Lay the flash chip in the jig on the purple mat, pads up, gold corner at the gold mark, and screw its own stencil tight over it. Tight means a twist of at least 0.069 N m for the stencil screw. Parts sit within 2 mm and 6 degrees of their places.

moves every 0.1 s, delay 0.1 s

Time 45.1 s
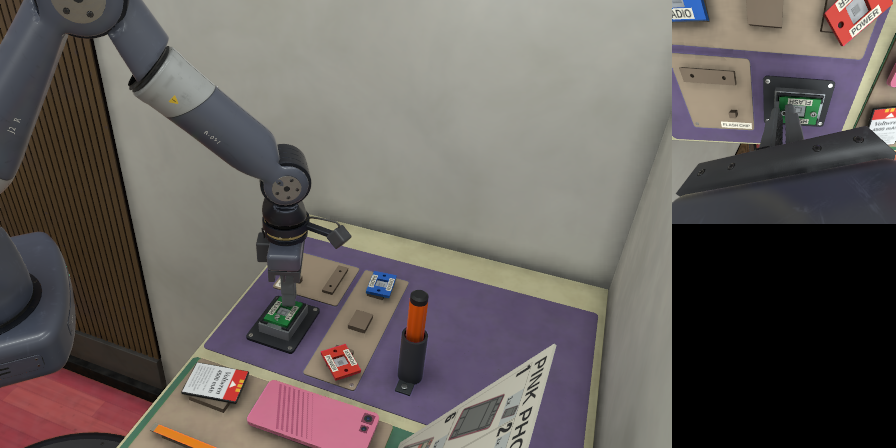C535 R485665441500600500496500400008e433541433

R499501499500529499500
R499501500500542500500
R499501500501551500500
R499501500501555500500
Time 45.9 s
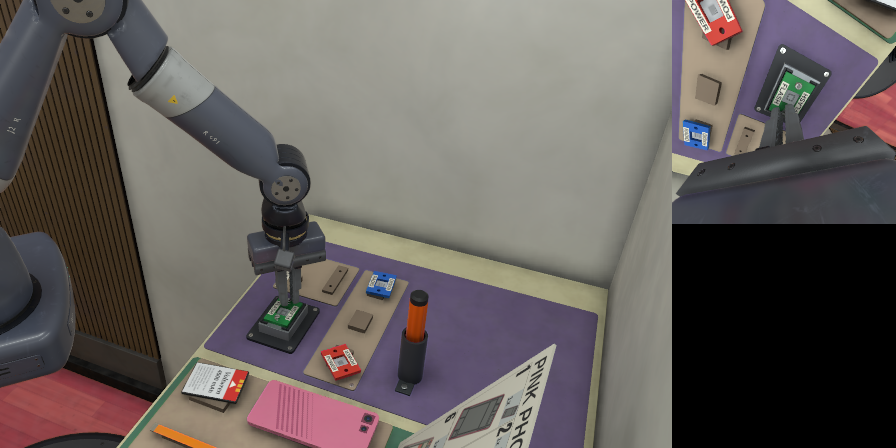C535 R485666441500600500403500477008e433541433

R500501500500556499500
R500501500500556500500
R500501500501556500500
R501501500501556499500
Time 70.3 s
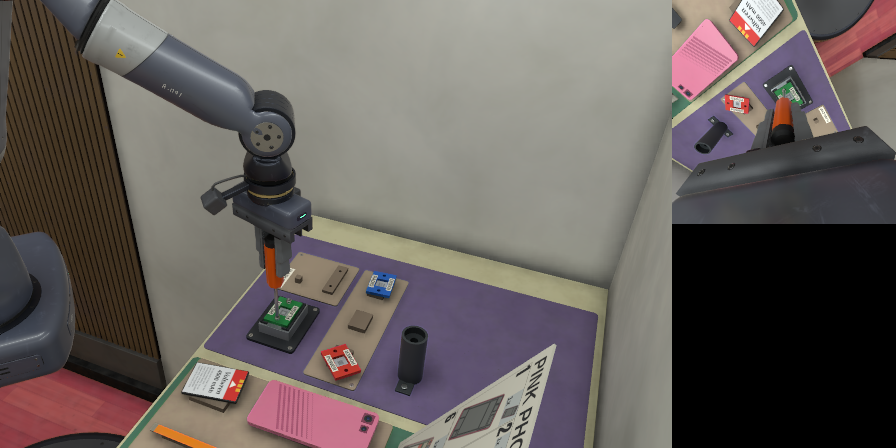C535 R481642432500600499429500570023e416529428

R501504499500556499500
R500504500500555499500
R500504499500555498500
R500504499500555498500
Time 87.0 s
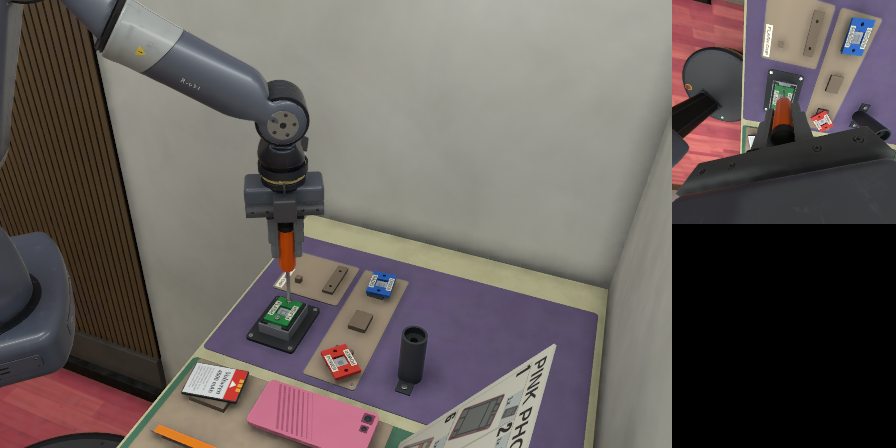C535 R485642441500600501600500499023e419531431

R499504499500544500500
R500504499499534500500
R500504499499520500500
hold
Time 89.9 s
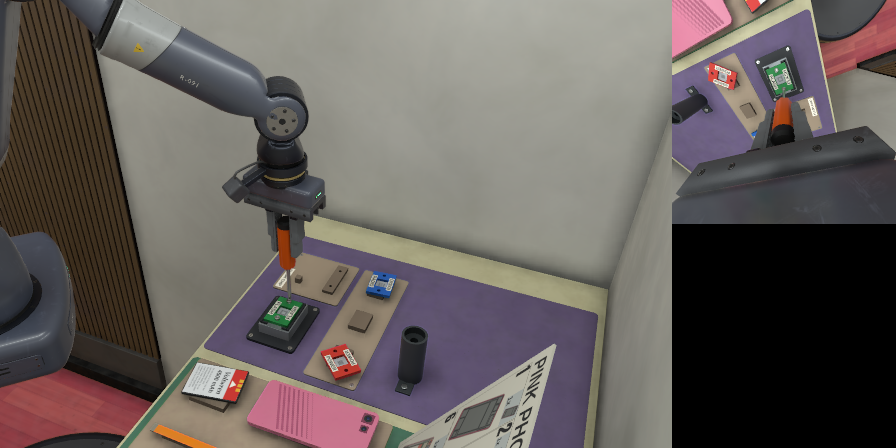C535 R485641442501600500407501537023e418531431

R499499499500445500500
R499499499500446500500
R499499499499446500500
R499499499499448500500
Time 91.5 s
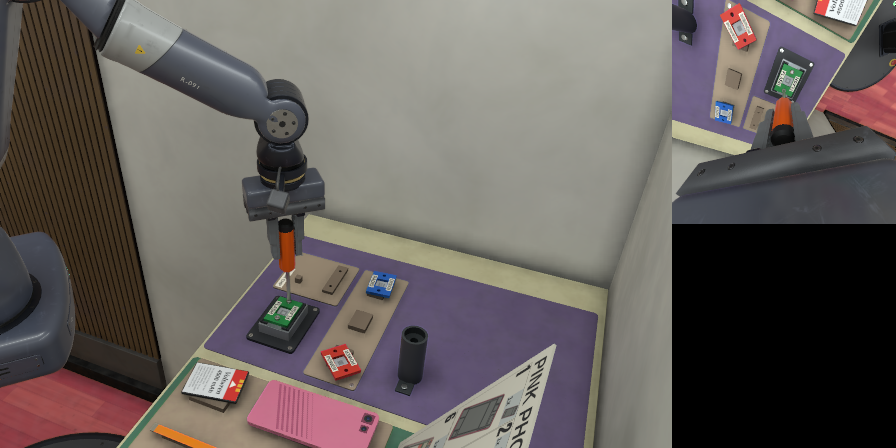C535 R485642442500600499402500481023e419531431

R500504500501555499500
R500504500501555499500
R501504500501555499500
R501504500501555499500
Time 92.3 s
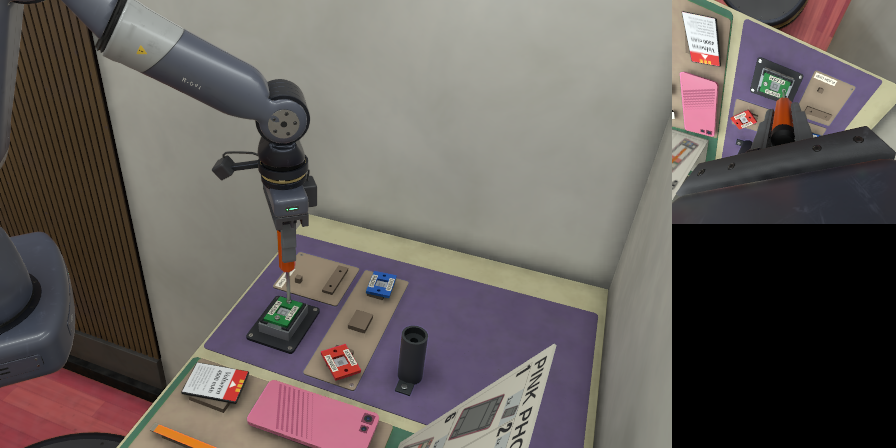C535 R485642441500600500485500599023e419531431

R500504499500555499500
R500504499500555499500
R500504499500555499500
R500504499500554499500
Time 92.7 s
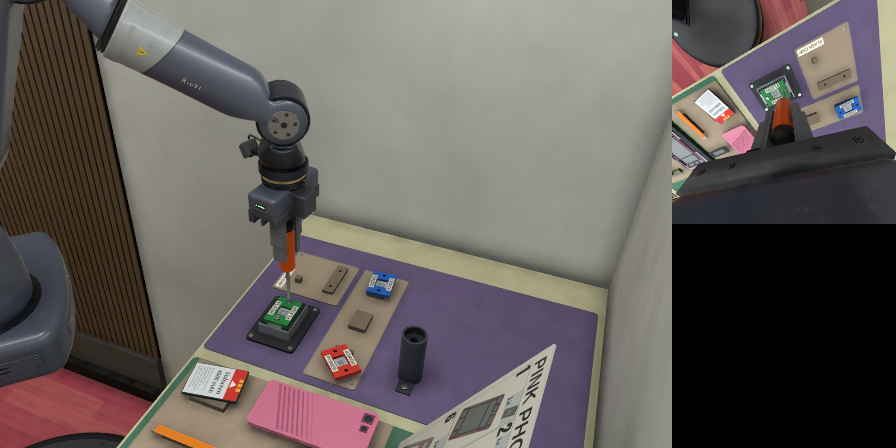C535 R485642441500600500562500579023e419531431

R500504499500555499500
R500504499500556499500
R500504499500555499500
R500504499500554499500
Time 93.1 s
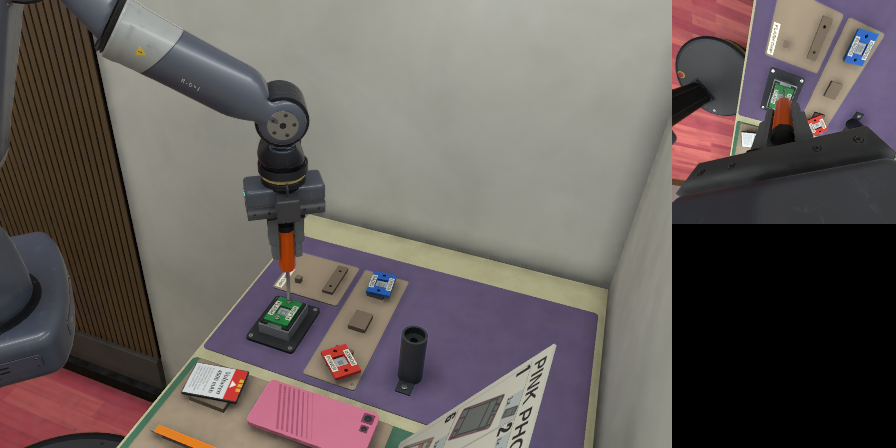C535 R485642441500600501599500511023e419531431

R500504499500546500500
R500504499500536500500
R499504499499521500500
R499504499499508499500
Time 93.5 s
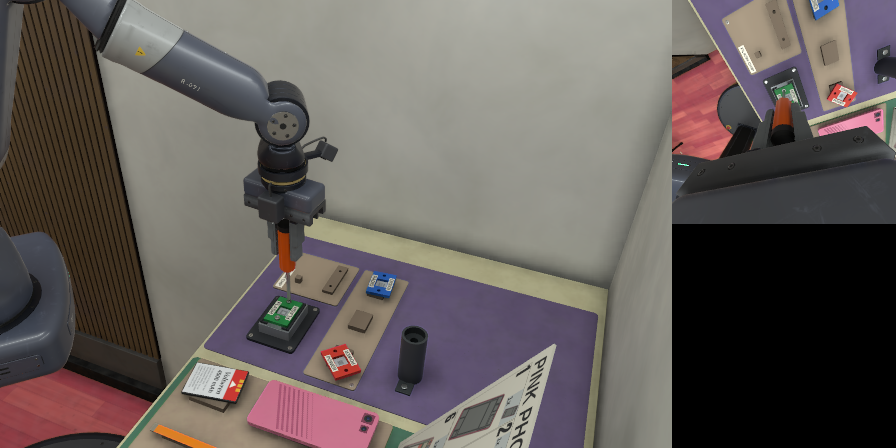C535 R485642441500600501585501447023e419531431

hold
hold
R500500499
R500497499499499500500
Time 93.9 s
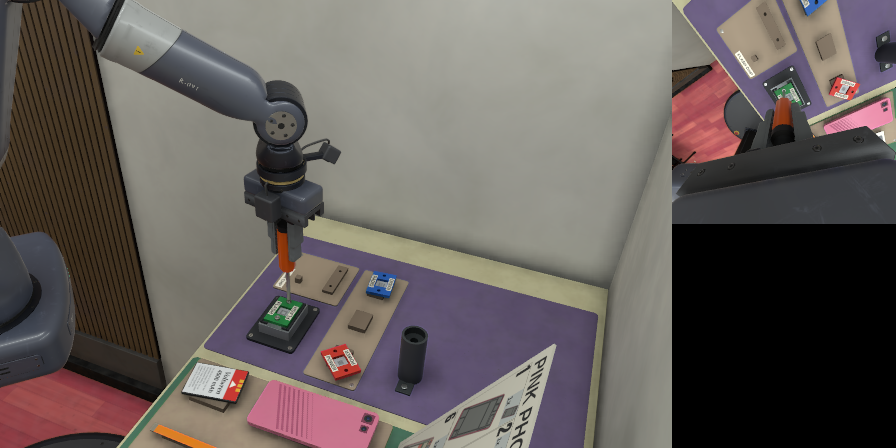C535 R484642441501600501581500442023e419531431

R500496499499487500500
R500497499499473500500
R500499500500460500500
R500499500500452500500
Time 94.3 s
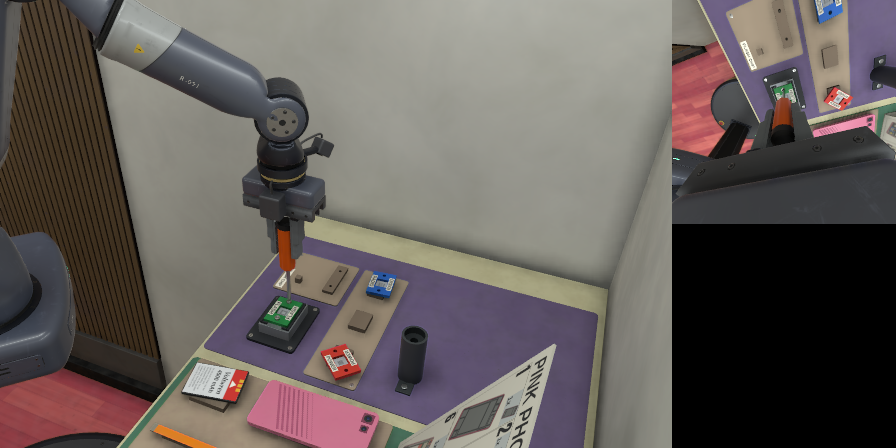C535 R485641441500600500594499466023e418531431

R500499499500447500500
R500499500500446500500
R500500500500447500500
R499500500499446500500
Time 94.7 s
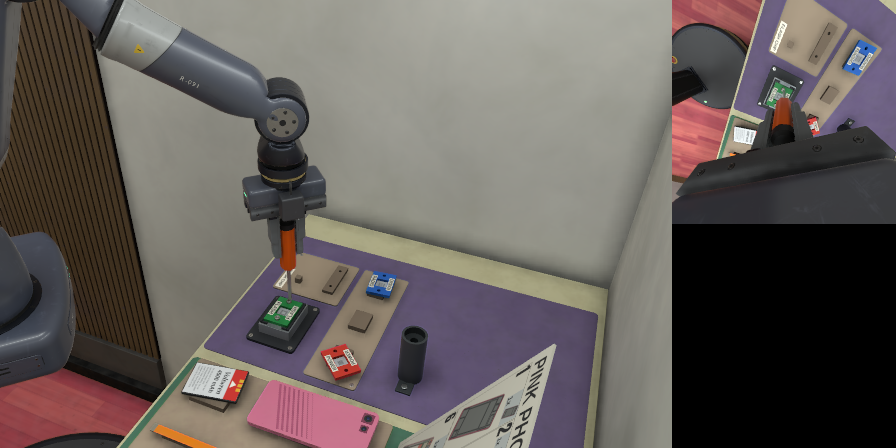C535 R485641441501600500590499543023e418531431

R499500500499447500500
R500499500499446500500
R500499500500446501500
R499499500500446501500
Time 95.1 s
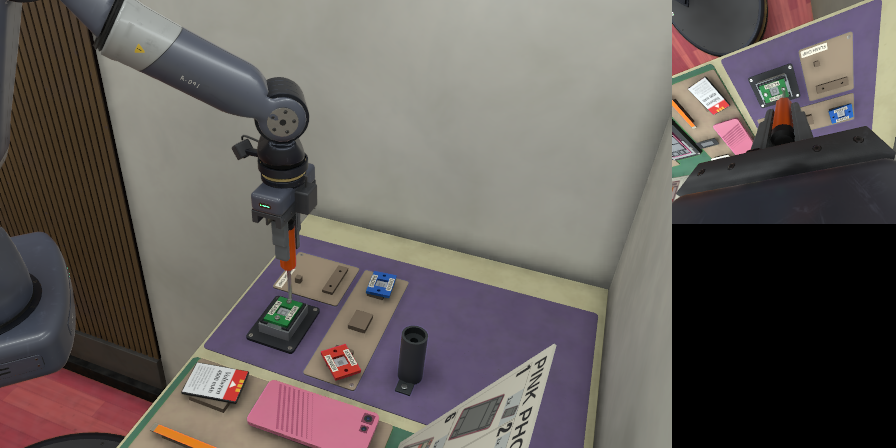C535 R485641441501600500532500595023e418531431

R499500500500446500500
R499500500499446500500
R499500500499447500500
R499499500500446500500
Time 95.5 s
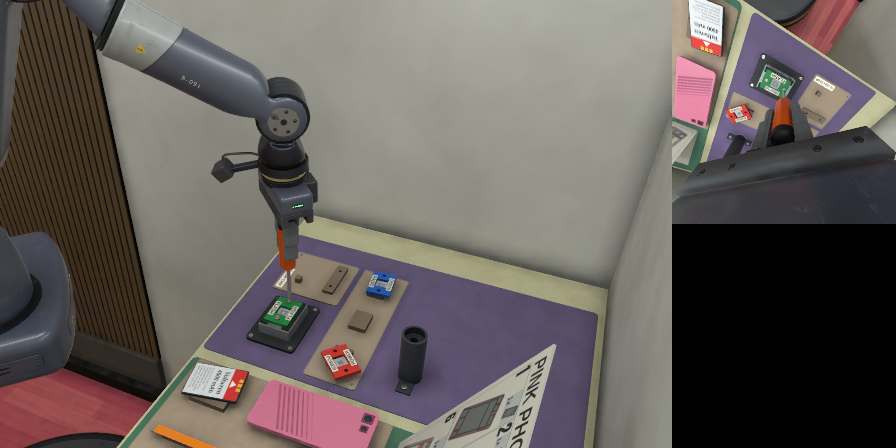C535 R485641442500600500454500589023e419531431

R499499500500446500500
R499499500500446500500
R499500500499446500500
R499500499499446500500
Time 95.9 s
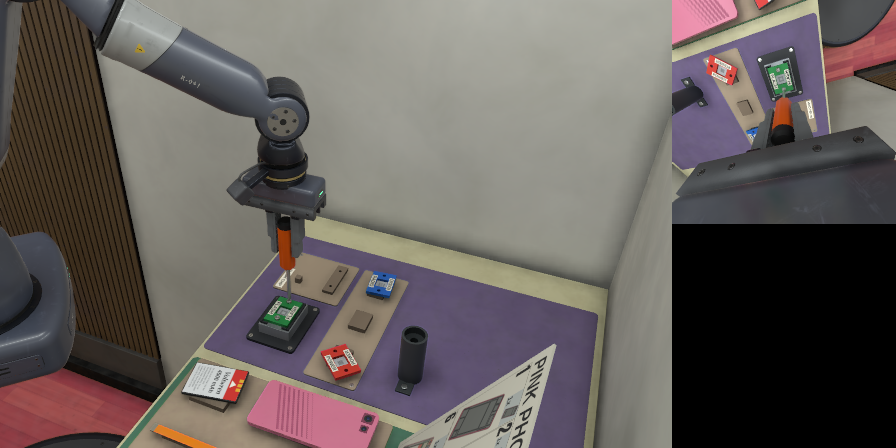C535 R485641442500600500404500528023e418531431

R499499499500446500500
R499499499500446500500
R499499499500446500500
R499500500500448500500
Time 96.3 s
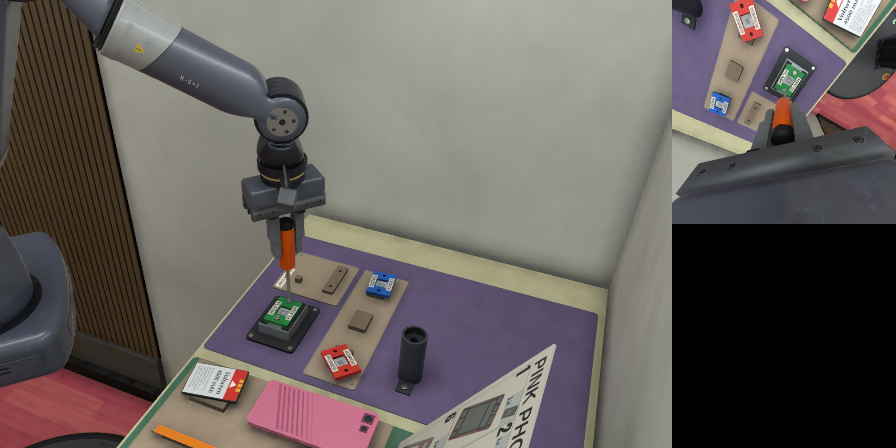C535 R485641442500600500413500450023e418531431

R499499499500455500500
R499500499499465500500
R499503499500480500500
R499507500500495500500
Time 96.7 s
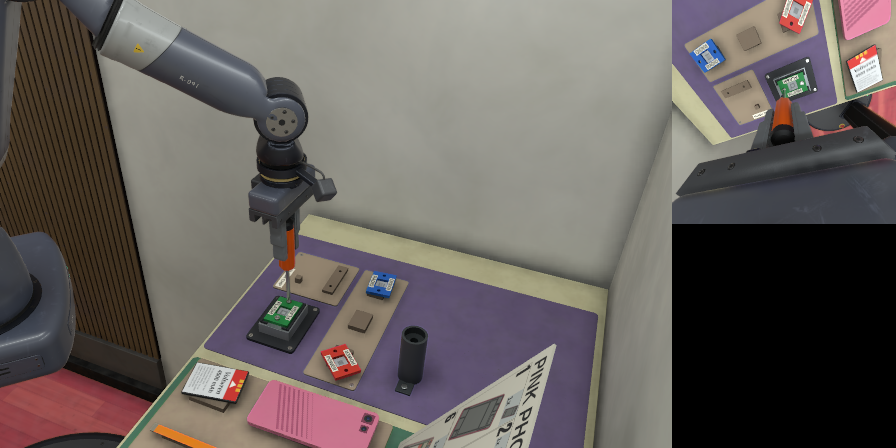C535 R484641441500600500457500410023e418531431

R500505500500513500500
R499505500500527500500
R499505500501540500500
R500504500501550500500
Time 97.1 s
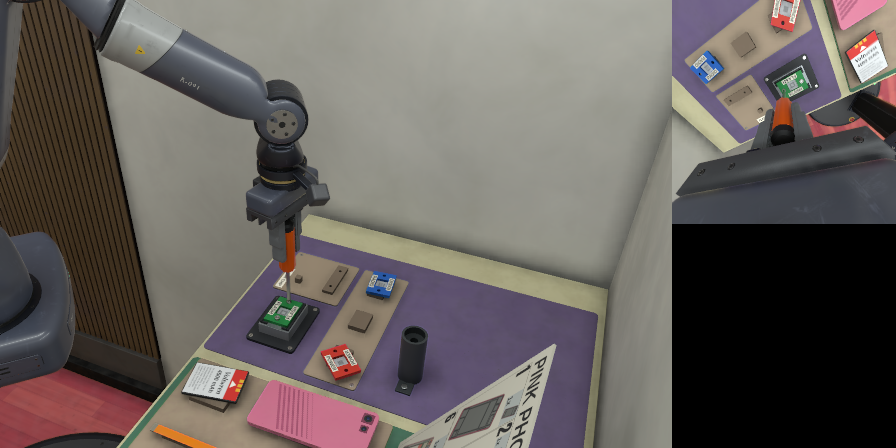C535 R484642441501600500436500423023e419531431

R500504501501554500500
R500504501501555500500
R500504500501555500500
R500504500501555500500
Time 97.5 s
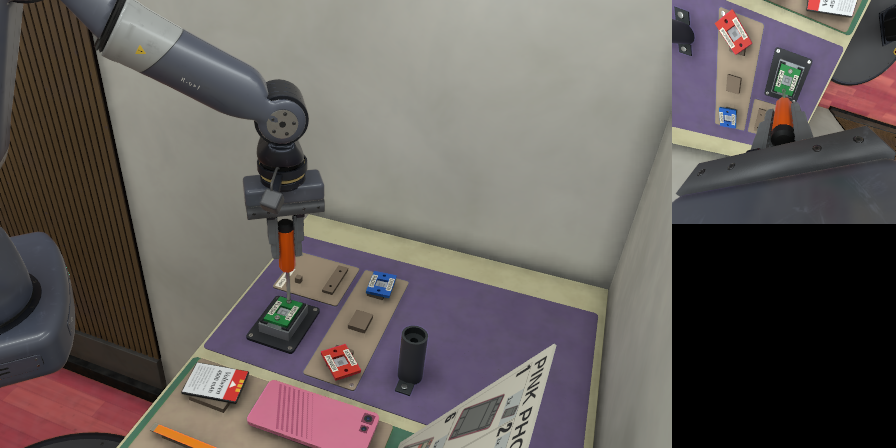C535 R485642442500600499400500491023e419531431

R500504500501555499500
R500504500501555499500
R501504500501555499500
R501504500501555500500
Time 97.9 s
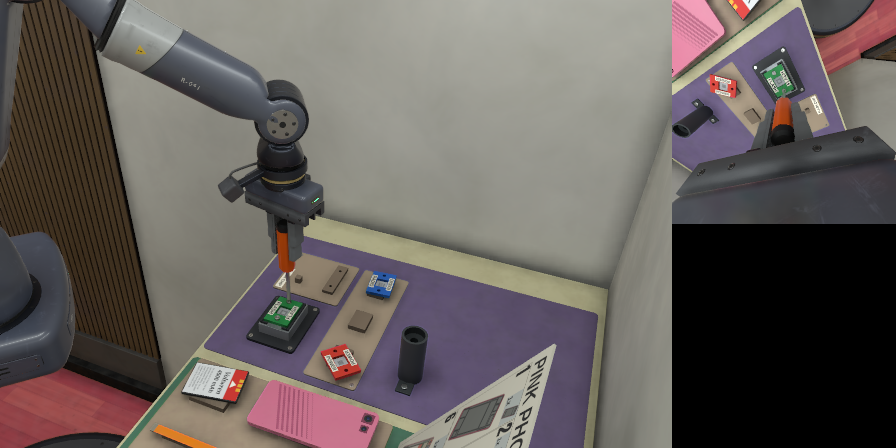C535 R485642441500600500425500566023e419531431

R501504500501555499500
R501504500501555499500
R501504499501554499500
R500504499501555499500
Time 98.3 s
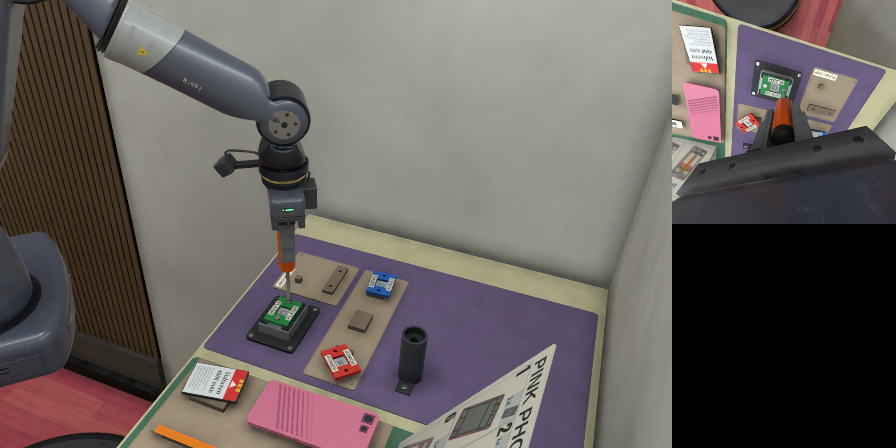C535 R485642441499600500495500600023e419531431

R500504499500555499500
R500504500500555499500
R500504499500555499500
R500504499500555499500
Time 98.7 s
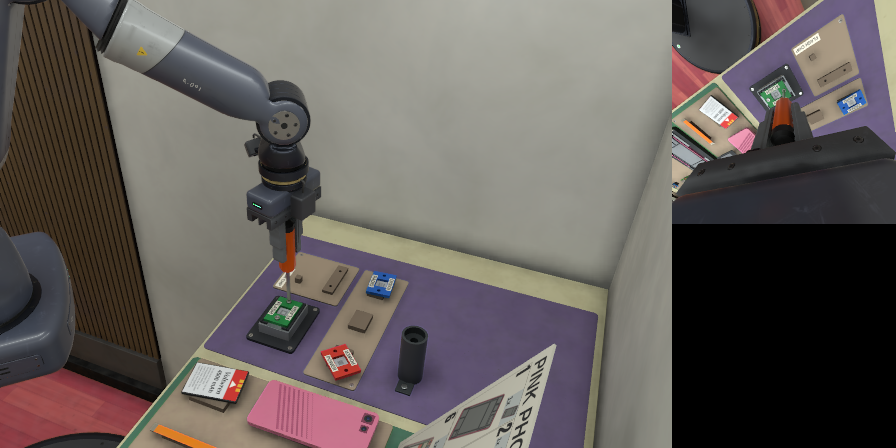C535 R485642441500600500569500573023e419531431

R500504499500555499500
R500504499500555499500
R500504499500555499500
R500504499500553499500
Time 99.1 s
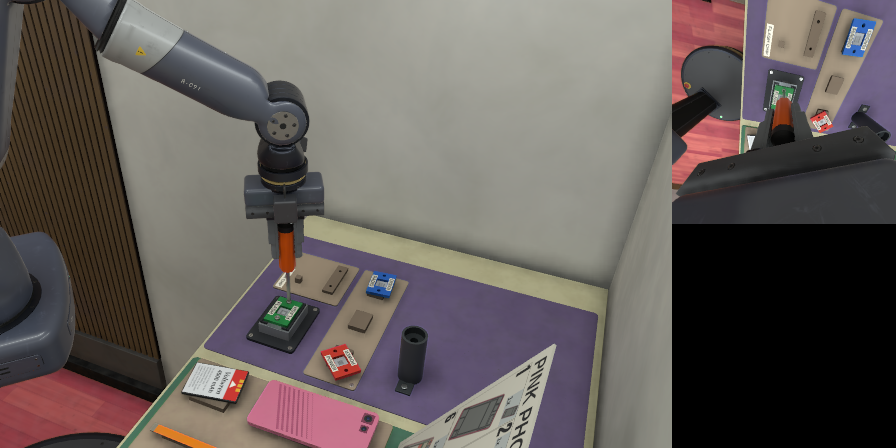C535 R485642441500600500600500501023e419531431

R499504499500546500500
R499504499500536500500
R499504499499521500500
R499504499499508500500
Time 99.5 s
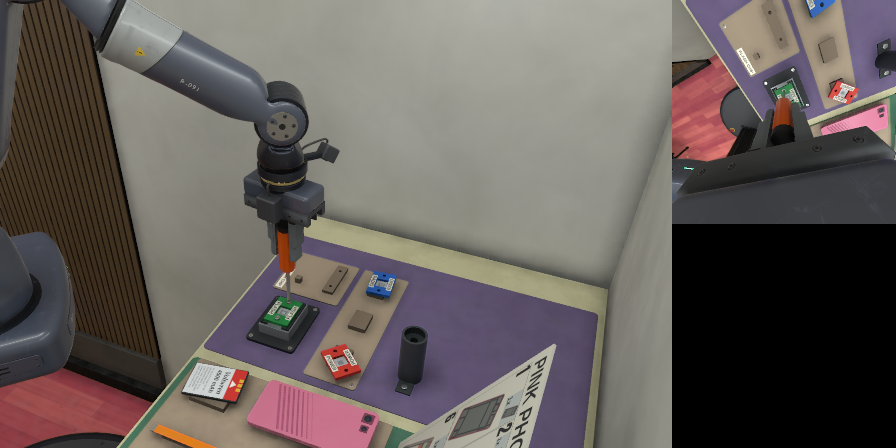C535 R485642441500600501583500444023e419531431

hold
R500504499
R500503499
R499500499
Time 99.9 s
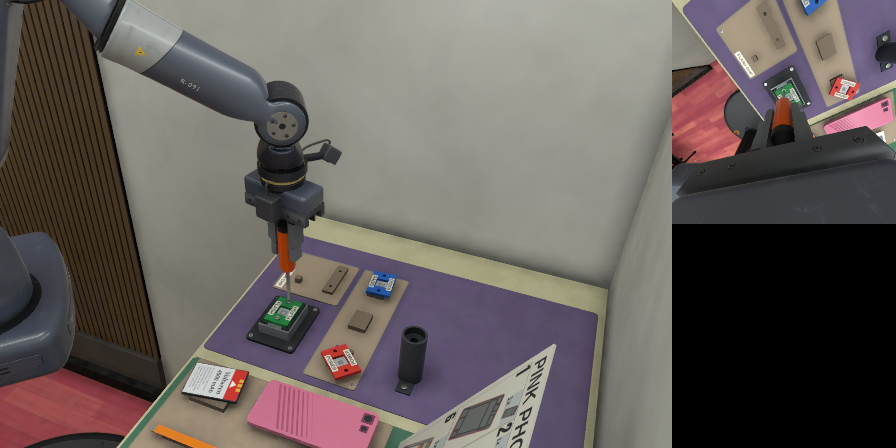C535 R485642441500600500581500442023e419531431

R499497499500499500500
R499496499500487500500
R500497499499473500500
R500499500499460500500
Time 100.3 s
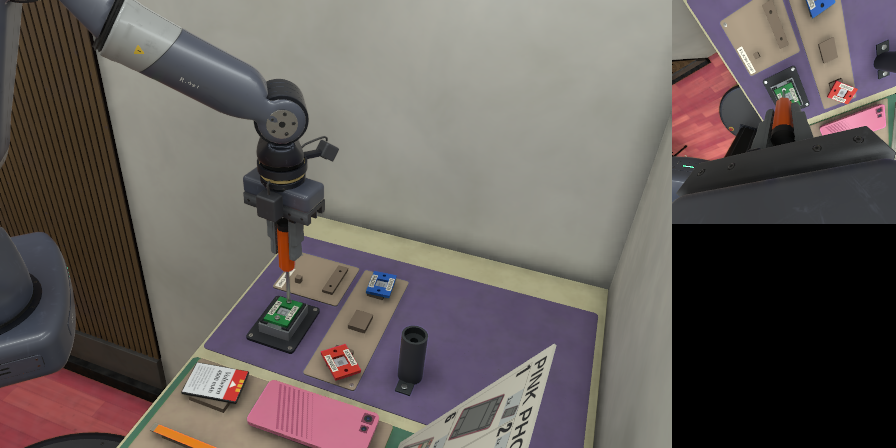C535 R484641441500600500588500453023e418531431

R500499500500451500500
R500499500500447500500
R500499499500447500500
R500500500500447500500
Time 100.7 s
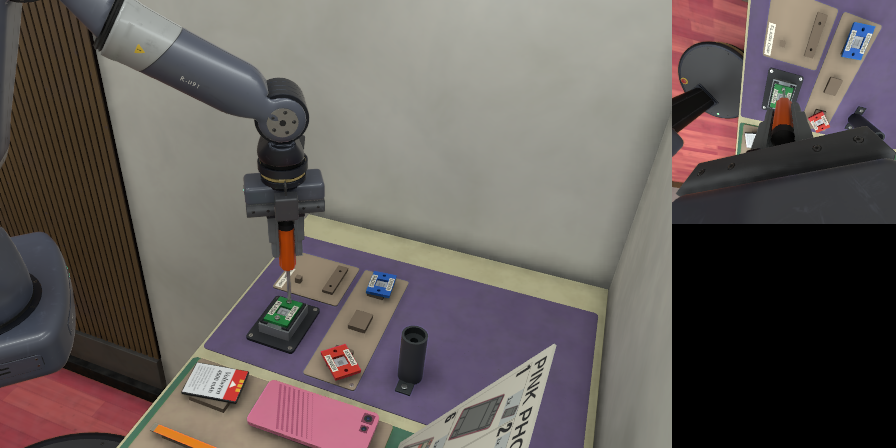C535 R485641441500600500597500524023e418531431

R500500500500446500500
R500500500499446500500
R500499500499447500500
R499499500500446500500
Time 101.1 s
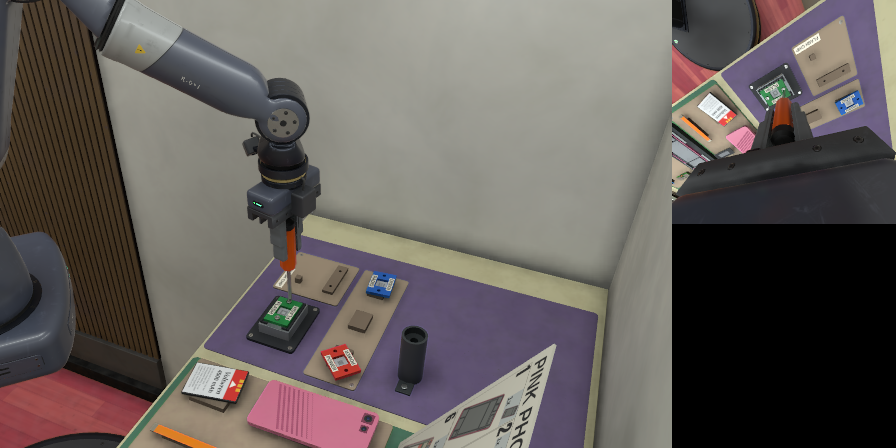C535 R485641441501600500550500587023e419531431

R499499500500446500500
R499500500499446500500
R499500500499446500500
R499500500500447501500
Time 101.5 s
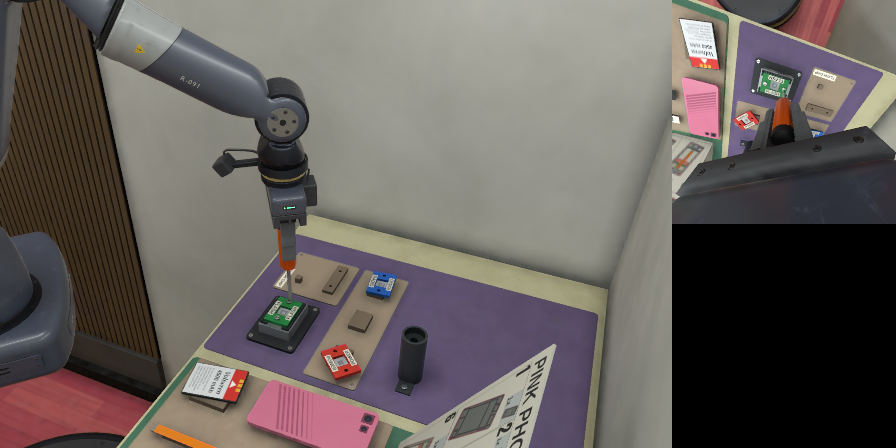C535 R485641442501600500472500596023e418531431

R499499500500447500500
R499499500499446500500
R499499500499446500500
R499500500500446500500
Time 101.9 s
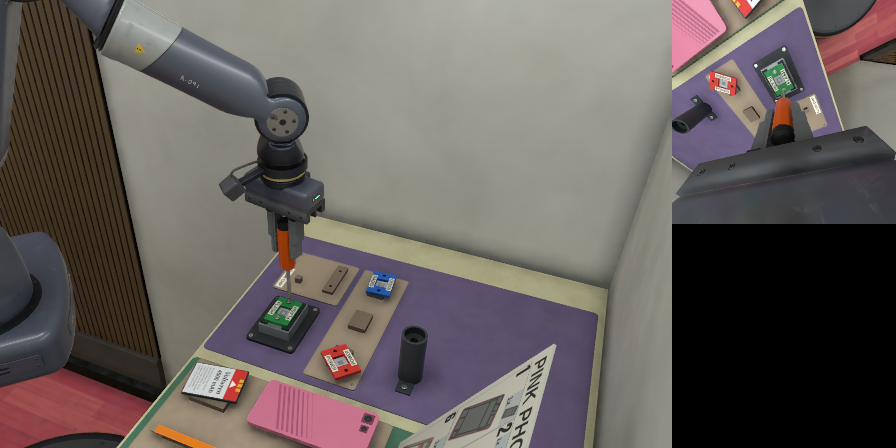C535 R485641442500600500411500546023e418531431

R499500499500446500500
R499499499499446500500
R499499499499446500500
R499499499500447500500
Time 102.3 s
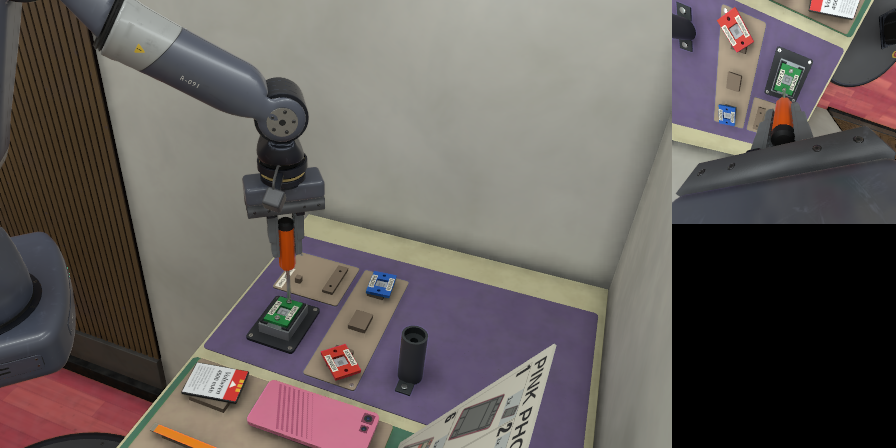C535 R485641442500600500405500468023e418531431

R499500499500448500500
R499500500500455500500
R499500500500465500500
R499503499500481500500
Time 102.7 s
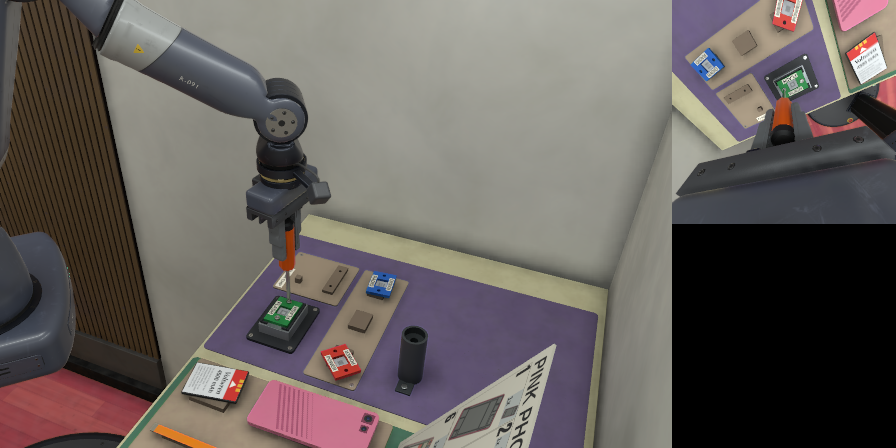C535 R484641442500600500450500414023e418531431

R500506499500496500500
R500505500500512500500
R499505500500526500500
R499505500501540500500
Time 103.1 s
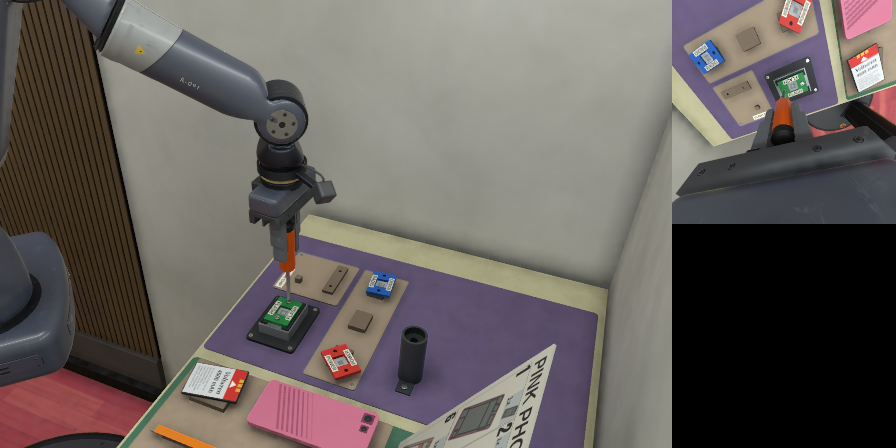C535 R485642441501600500448500415023e419531431

R500504500501549500500
R500504501501552500500
R500504501501553500500
R500504501501553500500
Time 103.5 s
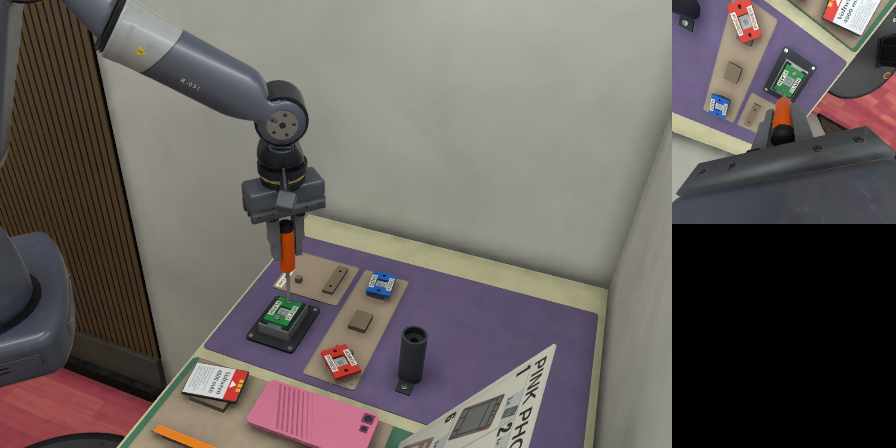C535 R485642442500600500405500469023e419531431

R500504500501554500500
R500504500501554499500
R500504500501554499500
R501504500501553499500
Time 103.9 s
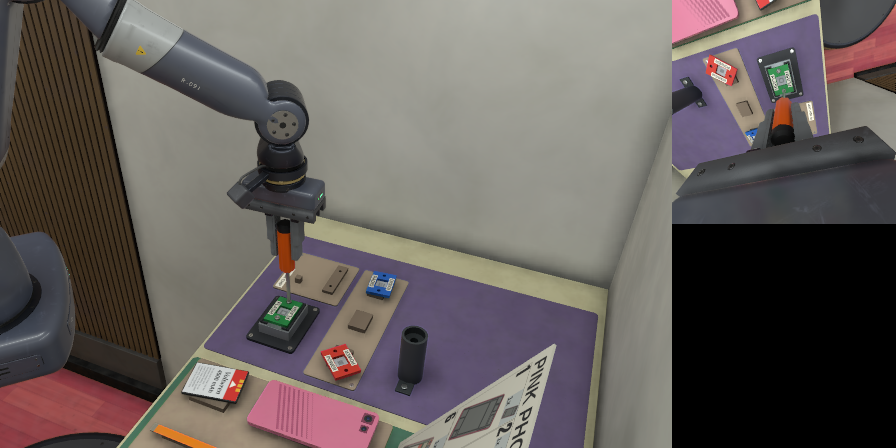C535 R485642442500600500411501545023e419531431

R501504500501554500500
R501504500501554499500
R500504500501554499500
R501504499501553499500
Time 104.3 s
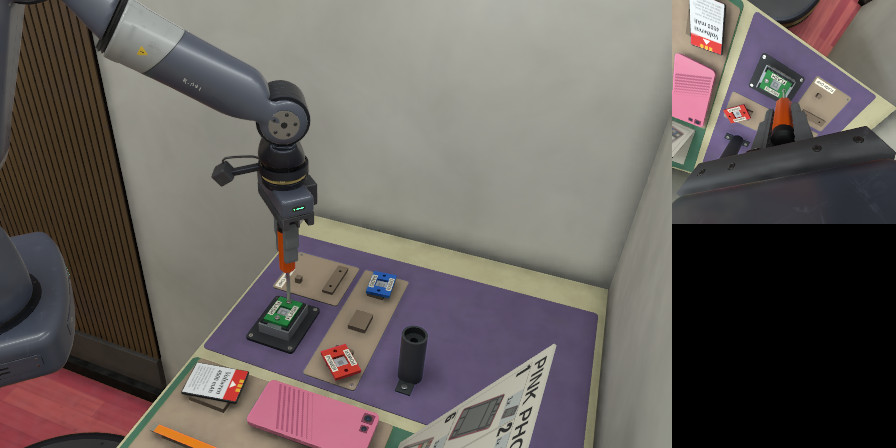C535 R485642442500600500469500595023e419531431

R501504499501553499500
R500504499500553499500
R500504499500554499500
R500504499500554499500
